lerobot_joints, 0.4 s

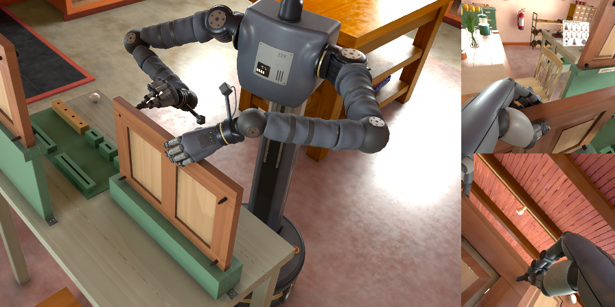R joints 39 64 -85 134 -81 -88 88, 466 -238 354, 96 -26 -2, 9 25 97, 0, tips 15 39 124, 23 48 125, 6 47 124, -10 42 59, -21 40 54. L joints 90 34 -85 92 93 -37 53, 595 -38 380, -18 -69 -70, -95 32 -7, 18, tips 17 -36 122, 23 -71 127, 4 -69 127, -14 -68 123, -27 -65 110. Torso joints 836. Base. Camera 1399 510 1194, -69 -33 -65, -51 86 10
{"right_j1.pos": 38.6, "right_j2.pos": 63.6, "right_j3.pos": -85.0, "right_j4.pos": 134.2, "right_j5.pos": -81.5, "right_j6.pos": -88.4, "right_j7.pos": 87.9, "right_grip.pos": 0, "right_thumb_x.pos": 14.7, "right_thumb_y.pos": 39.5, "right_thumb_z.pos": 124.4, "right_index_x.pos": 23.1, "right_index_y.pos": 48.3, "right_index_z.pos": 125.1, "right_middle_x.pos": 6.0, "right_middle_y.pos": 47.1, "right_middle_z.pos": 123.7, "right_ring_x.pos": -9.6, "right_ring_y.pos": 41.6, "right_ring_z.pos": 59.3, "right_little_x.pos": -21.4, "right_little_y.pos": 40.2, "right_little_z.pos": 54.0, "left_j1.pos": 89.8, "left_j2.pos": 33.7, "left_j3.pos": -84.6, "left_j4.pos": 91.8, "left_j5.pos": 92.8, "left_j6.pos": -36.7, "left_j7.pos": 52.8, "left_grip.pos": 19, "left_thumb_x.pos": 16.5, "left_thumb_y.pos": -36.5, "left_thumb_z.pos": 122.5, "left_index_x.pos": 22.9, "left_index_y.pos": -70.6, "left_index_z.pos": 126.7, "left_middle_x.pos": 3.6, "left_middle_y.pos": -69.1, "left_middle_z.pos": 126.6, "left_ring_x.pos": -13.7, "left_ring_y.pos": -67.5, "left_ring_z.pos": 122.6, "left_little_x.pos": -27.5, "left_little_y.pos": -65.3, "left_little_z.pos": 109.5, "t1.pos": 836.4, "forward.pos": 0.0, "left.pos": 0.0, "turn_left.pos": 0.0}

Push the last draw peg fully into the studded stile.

{"right_j1.pos": 41.7, "right_j2.pos": 63.3, "right_j3.pos": -84.6, "right_j4.pos": 130.7, "right_j5.pos": -78.6, "right_j6.pos": -86.5, "right_j7.pos": 90.6, "right_grip.pos": 0, "right_thumb_x.pos": 15.8, "right_thumb_y.pos": 47.2, "right_thumb_z.pos": 122.0, "right_index_x.pos": 22.3, "right_index_y.pos": 45.7, "right_index_z.pos": 124.1, "right_middle_x.pos": 6.4, "right_middle_y.pos": 45.6, "right_middle_z.pos": 123.7, "right_ring_x.pos": -9.6, "right_ring_y.pos": 41.7, "right_ring_z.pos": 59.1, "right_little_x.pos": -21.1, "right_little_y.pos": 40.2, "right_little_z.pos": 54.0, "left_j1.pos": 89.8, "left_j2.pos": 34.0, "left_j3.pos": -84.6, "left_j4.pos": 92.7, "left_j5.pos": 93.3, "left_j6.pos": -37.2, "left_j7.pos": 52.7, "left_grip.pos": 4, "left_thumb_x.pos": 17.0, "left_thumb_y.pos": -66.8, "left_thumb_z.pos": 106.7, "left_index_x.pos": 20.9, "left_index_y.pos": -46.1, "left_index_z.pos": 118.6, "left_middle_x.pos": 4.6, "left_middle_y.pos": -57.6, "left_middle_z.pos": 122.5, "left_ring_x.pos": -13.1, "left_ring_y.pos": -63.7, "left_ring_z.pos": 121.7, "left_little_x.pos": -27.0, "left_little_y.pos": -62.2, "left_little_z.pos": 109.0, "t1.pos": 836.0, "forward.pos": 0.0, "left.pos": 0.0, "turn_left.pos": 0.0}
